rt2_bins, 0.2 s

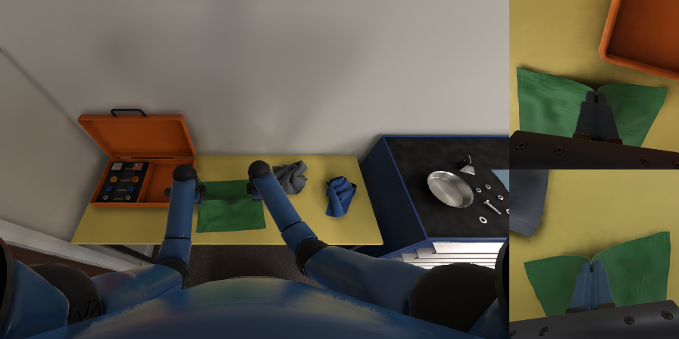R 488 -15 50, 1 0 -100, -100 -7 -1, 3. L 474 238 49, 1 0 -100, 100 7 1, 3. Base. Head 0 57. Camera 100 0 887, 54 0 -84, 0 -100 0

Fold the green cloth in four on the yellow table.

0 134 127 149 128 124 127 241 136 127 149 128 123 125 241 128 128 128 128 128
